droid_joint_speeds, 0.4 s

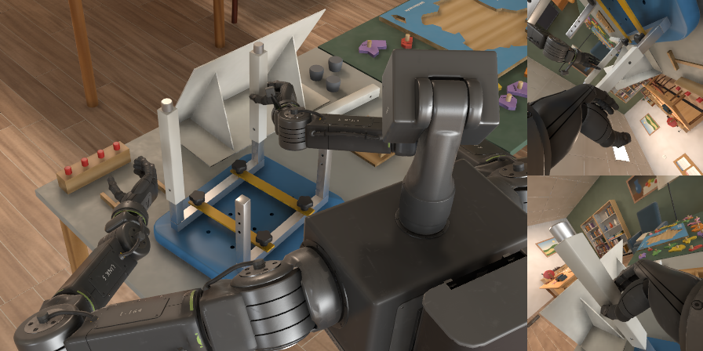R joints 66 23 -79 72 -10 -65 166, 750 -131 245, 88 34 -32, 38 -92 5, 25, tips 13 16 104, 17 53 105, 3 53 105, -10 53 102, -23 72 92. L joints 53 61 -77 102 -70 -20 46, 626 230 239, 99 14 3, -15 99 5, 43, tips 12 -11 105, 17 -67 105, 3 -67 105, -10 -67 102, -24 -69 92. Torso joints 704. Base. Camera -461 513 1203, 66 -36 -66, -47 -88 1

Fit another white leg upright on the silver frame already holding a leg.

[-0.01, 0.00, 0.02, 0.00, -0.01, 0.01, -0.01, 0.62, 0.001, -0.044, 0.008, -0.001, 0.026, 0.005, -0.001, 0.014, 0.003, -0.001, 0.017, 0.003, 0.000, 0.005, 0.000, 0.00, 0.00, 0.00, 0.00, 0.00, 0.00, 0.00, 0.46, 0.000, 0.000, 0.000, 0.000, 0.000, 0.000, 0.000, 0.000, 0.000, 0.000, 0.000, 0.000, 0.000, 0.000, 0.000, 0.000, 0.000, 0.000, 0.000]
